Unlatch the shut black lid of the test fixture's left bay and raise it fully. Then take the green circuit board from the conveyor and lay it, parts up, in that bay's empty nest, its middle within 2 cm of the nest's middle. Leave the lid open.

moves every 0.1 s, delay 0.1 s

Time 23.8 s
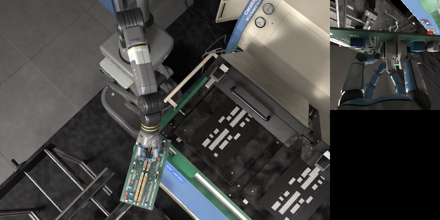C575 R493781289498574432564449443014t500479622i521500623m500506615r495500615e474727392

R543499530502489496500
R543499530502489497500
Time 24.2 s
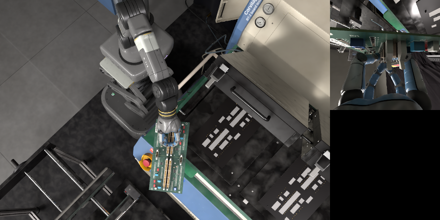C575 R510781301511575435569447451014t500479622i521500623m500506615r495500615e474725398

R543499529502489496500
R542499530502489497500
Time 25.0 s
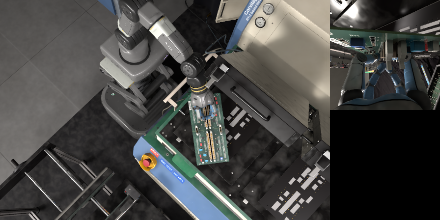C575 R545785328529576442575444465014t500479622i521500623m500506615r495500615e479724405

R515514517
R509515511i469499479
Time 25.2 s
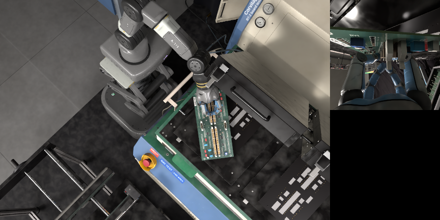C575 R549788332529576442575444465014t500479622i521500623m500506615r495500615e480725406

R505515506i469499479
R502514504i469499479
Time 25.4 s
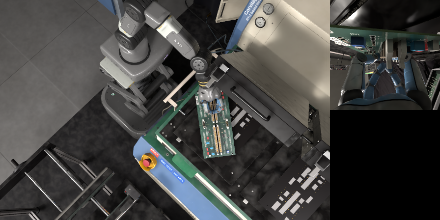C575 R550792333529576442575444465014t500479622i521500623m500506615r495500615e482725405

R501511503i469499479
R500506502i469499479
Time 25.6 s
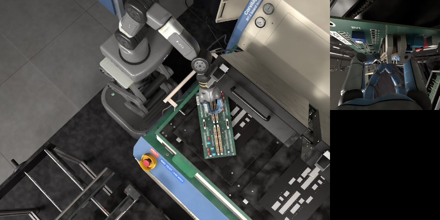C575 R551795334529576442575444464014t500479622i521500623m500506615r495500615e483725405

Ri469499479
Ri469499479
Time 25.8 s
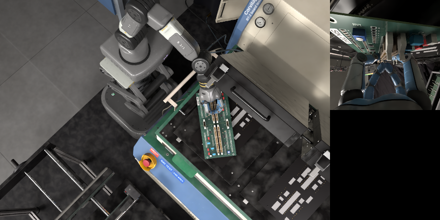C575 R551796334529576442575444465014t500479622i521500623m500506615r495500615e483725404

Ri469499479
Ri469499479
Ri469499479
R498498500i469499479
R497499499i469498479
Ri469498479
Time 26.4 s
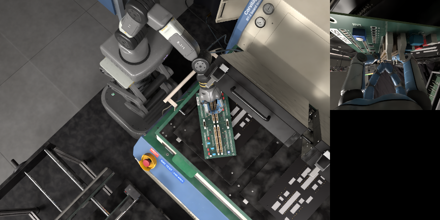C575 R551795334529576442575444465014t500479622i521500623m500506615r495500615e483725404

Ri469498479
Ri469498479
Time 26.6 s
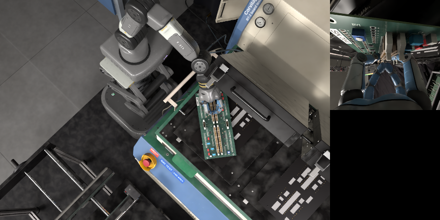C575 R550796334529576442575444465014t500479622i521500622m500506615r495500615e483725404

Rt500522488i469498479
R499499500i469498479
R499502501i469498479
R499504501i469498479
R500504501i469498479
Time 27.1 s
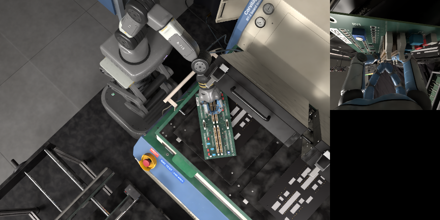C575 R551797334529576442575444464014t500479622i521500622m500506615r495500615e483726404

R500504501i469498479
R499504501i469498479
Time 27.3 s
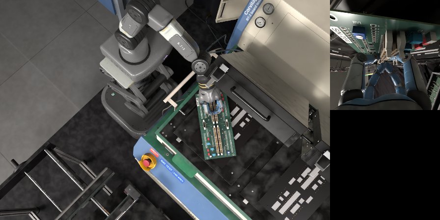C575 R551798334529576442575444465014t500479622i521500622m500506615r495500615e483726404

R499504501i469498479
R499504501i469498479
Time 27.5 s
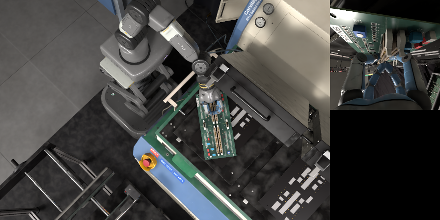C575 R551799334529576442575444465014t500479622i521500622m500506615r495500615e484726404

R500504501i469498479
R499498500i469498479
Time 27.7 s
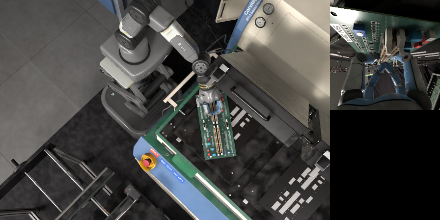C575 R551800334530576442575444465014t500479622i521500622m500506615r495500615e484726403

Ri469498479
Ri469498479
